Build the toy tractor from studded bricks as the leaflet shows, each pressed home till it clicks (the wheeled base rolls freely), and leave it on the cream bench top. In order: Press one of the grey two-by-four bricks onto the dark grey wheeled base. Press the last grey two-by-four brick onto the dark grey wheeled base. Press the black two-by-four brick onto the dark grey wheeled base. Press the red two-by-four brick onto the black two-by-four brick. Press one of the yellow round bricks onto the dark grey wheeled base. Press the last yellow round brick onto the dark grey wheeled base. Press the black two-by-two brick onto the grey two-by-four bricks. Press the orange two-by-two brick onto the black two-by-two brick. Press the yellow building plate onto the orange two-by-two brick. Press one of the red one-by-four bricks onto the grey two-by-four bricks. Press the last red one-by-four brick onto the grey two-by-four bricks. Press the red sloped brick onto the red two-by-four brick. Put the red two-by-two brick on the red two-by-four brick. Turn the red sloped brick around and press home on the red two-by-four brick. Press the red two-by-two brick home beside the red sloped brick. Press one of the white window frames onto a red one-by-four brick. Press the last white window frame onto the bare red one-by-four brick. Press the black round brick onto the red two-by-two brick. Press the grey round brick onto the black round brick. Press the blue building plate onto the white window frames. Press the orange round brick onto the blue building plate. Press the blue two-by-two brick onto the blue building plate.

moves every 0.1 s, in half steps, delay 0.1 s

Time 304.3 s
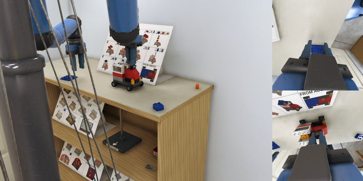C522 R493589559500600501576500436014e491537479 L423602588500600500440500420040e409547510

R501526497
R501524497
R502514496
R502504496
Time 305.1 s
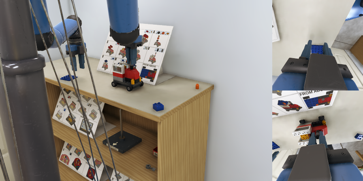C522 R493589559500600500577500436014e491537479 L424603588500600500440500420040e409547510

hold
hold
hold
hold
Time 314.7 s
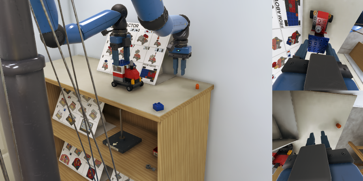C522 R549603558500600500590500456024e514528488 L481590566500600501436501424066e420546517

hold
hold
R509494495500498500507 L500490500
R525486487 L500472500
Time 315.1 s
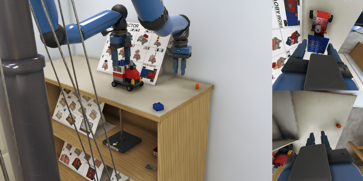C522 R549603558500600500590500456024e514528488 L481591566500600500436500423072e419546517

R549482473 L495456496501502497500
R573484459 L485444486504502495500
R578494459 L466446467507502491500
R560510467 L444458445509504488500
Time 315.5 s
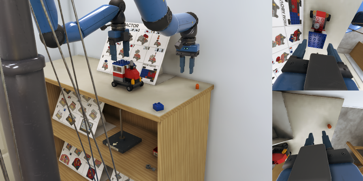C522 R559599553500600500590500457031e518528485 L479582565502600502435503424072e418546516

R534518480 L427474432511504484500
R514516492 L418486425511504484500
R503508498 L416496424511506484500
R500504500 L419506427511506484500
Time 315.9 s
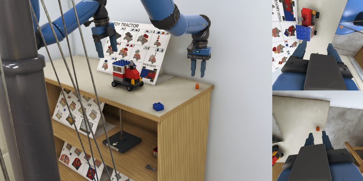C522 R568603548500600500590500457031e523526484 L465575551513599510434516427072e398546500

L427518432511504484500
L437528440511504487500
L456534457507502489500
R500500500 L477536477503502493500
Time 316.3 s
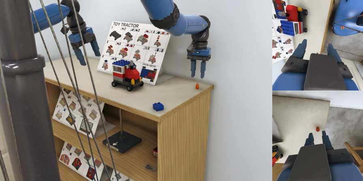C522 R568603548500600500590500457031e523526484 L449578536525595517434530431072e369534480

L490528492502502496500
L497512499502500499500
hold
L500500500
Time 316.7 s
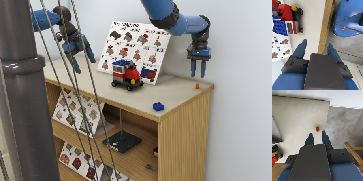C522 R568603548500600500590500457031e523526484 L445584533529594519434534433072e362529477

hold
R499504498 L499504498
R500516500e500514500 L499516498e500514500
R501526502e500528500 L500526500e502528499
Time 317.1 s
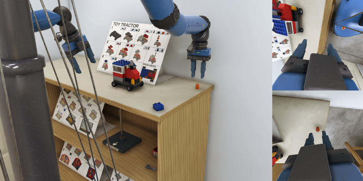C522 R568603548500600500590500457031e523526484 L445584533528594519434534433072e362529477

R501526502e499532498 L501526502e502530499
R500514500e499518498 L501514502e502518499
L500504500
hold
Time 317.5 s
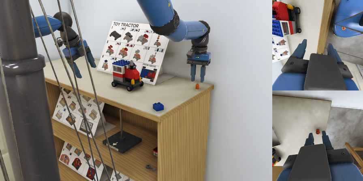C522 R568608548500600500590500457031e523532484 L446589533528594519434534433072e362534477

hold
R500500500
hold
R500506500
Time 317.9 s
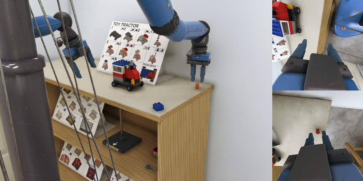C522 R568608548500600500590500457031e523531484 L445589533528594519434534433072e362534477

R500512500
R500518500
R500524500
R502524499
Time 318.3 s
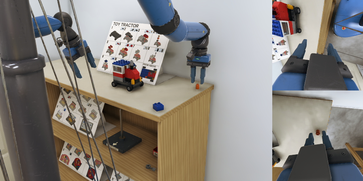C522 R568611548500600500590500457031e524531485 L446589533528594519434534433072e362534477

R502520499500500500469
R500514500
hold
R500502500
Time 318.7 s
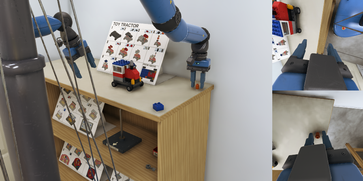C522 R568616548500600500590500457031e525529487 L446589533528594519434534433072e362534477

hold
hold
hold
hold
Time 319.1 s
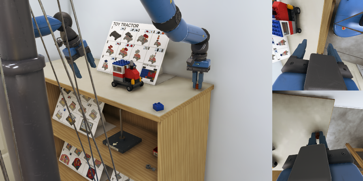C522 R568616548500600500590500457014e525528487 L446589533528594519434534433072e362534477

hold
R500478500
R497456499
R484444500500502500500
R465440500500504500500
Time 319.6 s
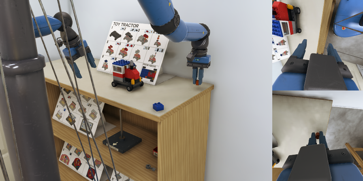C522 R568610548500600500590500456014e524531485 L446589533528594519434534433072e362534477

R434440499500506500500
R403444502500508500500
R386448505500508500500
R382452505498508501500
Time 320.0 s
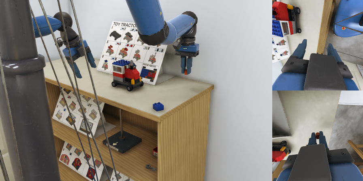C522 R552597548501600501588500452014e514538479 L446589533528594519434534433072e362534477

R379454507498510501500
R378458510498510501500
R379462511498508501500
R378464514501508502500
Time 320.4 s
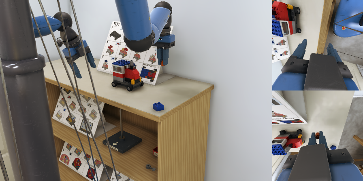C522 R525587550501600500584499446014e503543475 L445589533528594519434534433072e362534477

R377468517501510502500
R376472518498510501500
R381476522498510501500
R390484523499510503500
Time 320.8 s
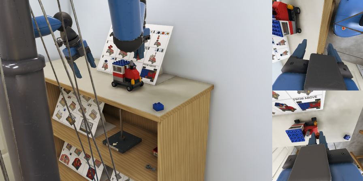C522 R499580554501600500580499440014e494543476 L445589533528594519434534433072e362534477

R413498519499508503500
R443510513501506502500
R472514507501504502500
R492514502
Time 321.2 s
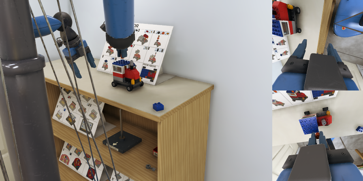C522 R482580557500600500577500436014e487541480 L445589533528594519434534433072e362534477

R500508500
R500504500
hold
hold
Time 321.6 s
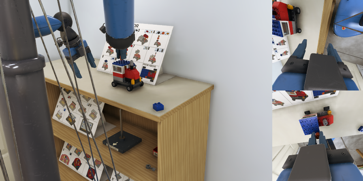C522 R482582558500600500576500435014e487541480 L446589533528594519434534433072e362534477

R500500500
R501504497
R501512497500498500500
R501516497
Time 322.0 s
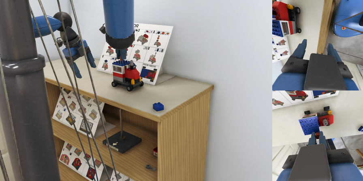C522 R482583557500600500576500436014e487542480 L445589533528594519434534433072e362534477

R500514500
R500510500
R500506500
R500504500
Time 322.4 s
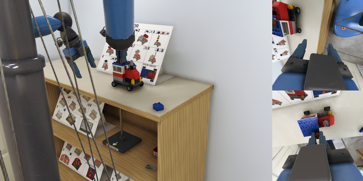C522 R482586557500600500577500436014e487542479 L445589533528594519434534433072e362534477

R500504500
hold
R499502498
R499504498
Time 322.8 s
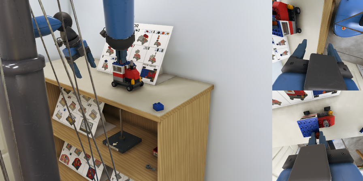C522 R482586557500600500577500436014e487542479 L445589533528594519434534433072e362534477

R500504500
R500506500
R500510500
R499514498
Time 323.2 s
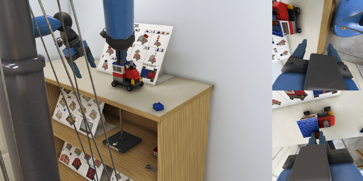C522 R482587557500600500577500436014e487542479 L445589533528594519434534433072e362534477

R501512497
hold
R501508497
R501502497
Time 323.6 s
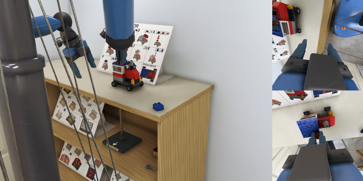C522 R482587557500600500577500436014e487542479 L445589533528594520434534433072e362534477

hold
R500502500
hold
hold
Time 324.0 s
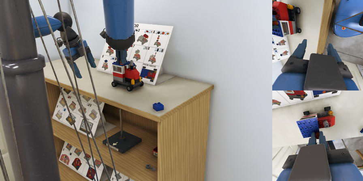C522 R482587557500600500577500436014e487542479 L445589533528594519434534433072e362534477

hold
hold
R500510500
R500518500
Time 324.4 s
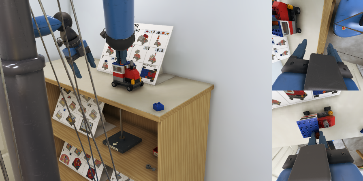C522 R482587557500600500577500436014e487542479 L445589533528594519434534433072e362534477

R501524497
R501526497
R502528496
R502526496
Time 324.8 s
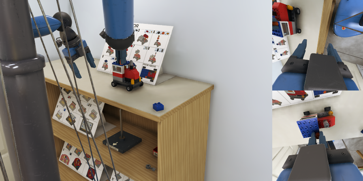C522 R481587558500600501577501436014e487542479 L445589532528594520434534433072e362534477

R502516496
R502506496
R502504496
hold
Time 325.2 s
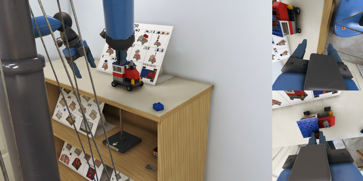C522 R482587557500600500577500436014e487542479 L445590533528594519434534433072e362534477

hold
hold
hold
hold
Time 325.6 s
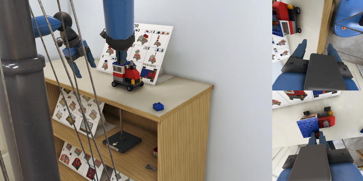C522 R482587557500600500577500436014e487542479 L445589533528594519434534433072e362534477

R499504498500500500510
hold
hold
hold
hold
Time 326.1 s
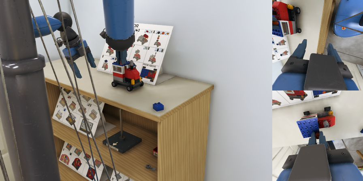C522 R482587557500600500577500436020e487542478 L445589533528594519434534433072e362534477

hold
R500494500
R500476500
R501460497500502500500
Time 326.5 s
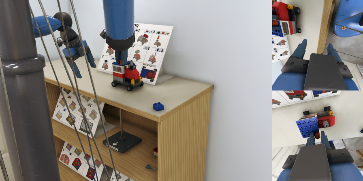C522 R482587557500600500577500436024e487542478 L445589533528594519434534433072e362534477

R505462485500504500500
R512478465500508500523
R525506432500514500500
R540526407501518502500
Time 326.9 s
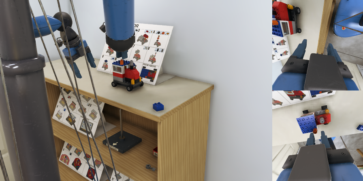C522 R483580553500600500575500434024e487543476 L445589533528594519434534433072e362534477

R549538394499520503500
R555544393498520501500
R559546395499518498500
R563544398499518498500
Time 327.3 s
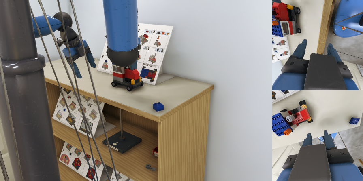C522 R493588531499600501564501423047e490551454 L446589533528594519434534433072e362534477

R566546400499518498500
R568546404499518498500
R567546409499518498500
R563544421499516498500
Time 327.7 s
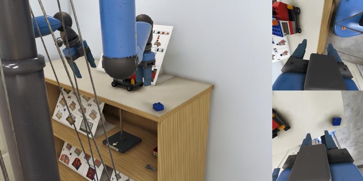C522 R508598509499600501553501415047e488552433 L445589533528594519434534433072e362534477

R551540442499512498500
R536534462499508498500 L500500500
R519524482499506498500
R508514493
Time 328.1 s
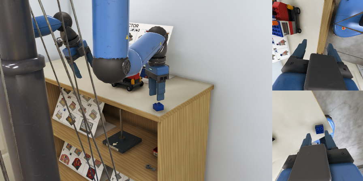C522 R518606496500600501545501411047e483551424 L446589533528594519434534433072e362534477

R502506499
hold
hold
R501506502
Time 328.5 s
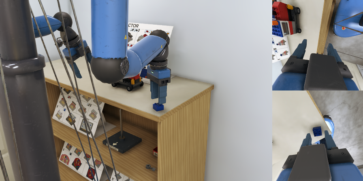C522 R519608495500600500543500410047e483551424 L446589533528594519434534433072e362534477

R501514502
R500522500
R500526500
R500524500
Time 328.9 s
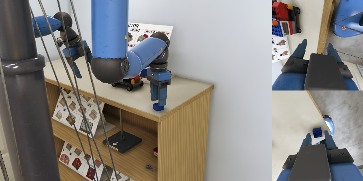C522 R520611495500600500543500410047e483551424 L446589533528594519434534433072e362534477

R500518500500500500460
R500510500500500500460
R500504500500500500460
R500502500500500500462
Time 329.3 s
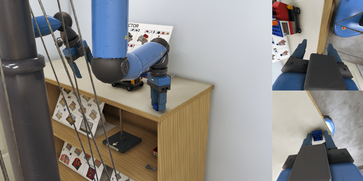C522 R520615495500600500543500410037e483551424 L446589533528594519434534433072e362534477

hold
hold
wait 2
R500482500
R498460501
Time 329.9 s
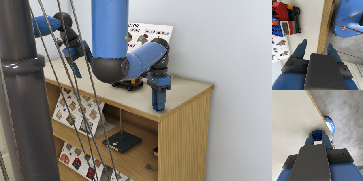C522 R520616495500600500543500410030e483551424 L446589533528594519434534433072e362534477

R493440509500498500500
R483430519503494501500
R466430545504490500500
R450434569504486500500
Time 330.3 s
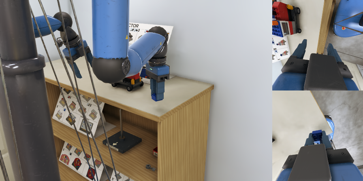C522 R518604497500600501545501411030e484551424 L446589533528594519434534433072e362534477

R443440588503484501500
R440448596503484501500
R440452598503484501500
R441456600503484501500
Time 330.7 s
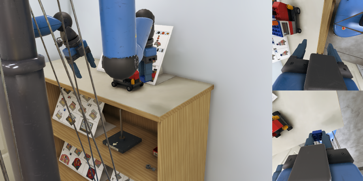C522 R506590515501600504555503417030e490552437 L446589533528594519434534433072e362534477

R445462603501484502500
R446466604500484500500
R448468608500484500500
R450472608498484501500
